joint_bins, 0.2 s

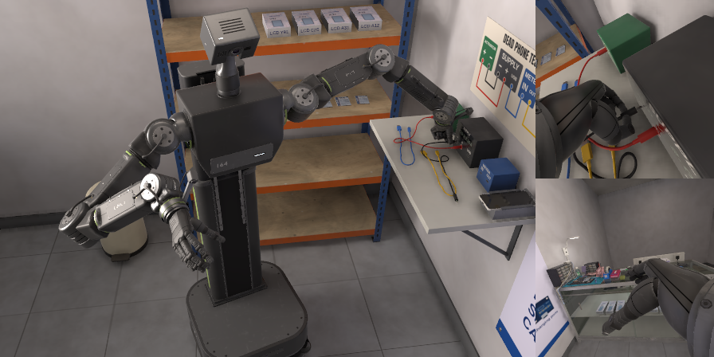R joints 31 57 -15 138 31 -67 98, 517 -206 296, 60 61 -52, 80 -52 30, 81, tips 13 -10 103, 18 89 104, 3 90 105, -11 90 102, -24 88 86. L joints 48 109 -98 68 91 -51 137, 107 804 28, 32 23 -92, 92 -31 25, 0, tips 14 -29 90, 16 -46 92, 6 -38 53, -9 -36 47, -18 -35 43. Torso joints 714. Base. Camera 1234 -361 1026, -74 29 -60, 39 92 -4

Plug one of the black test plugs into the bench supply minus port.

128 128 128 128 128 128 128 255 128 128 128 128 128 128 128 128 128 128 128 128 128 128 128 129 122 129 118 132 122 130 0 129 127 128 128 128 128 128 128 127 128 128 128 128 128 128 128 128 128 128
